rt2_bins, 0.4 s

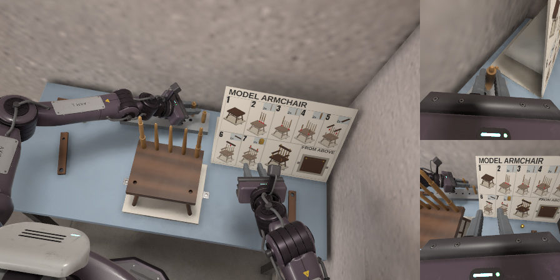R 504 -217 315, 73 35 -59, 43 -90 0, 26. L 717 31 116, 62 -56 -55, -67 -74 0, 15. Base. Camera 99 -167 1191, 44 9 -89, 39 -91 10

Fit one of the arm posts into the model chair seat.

0 128 128 128 128 128 128 194 118 113 202 130 130 125 255 128 128 128
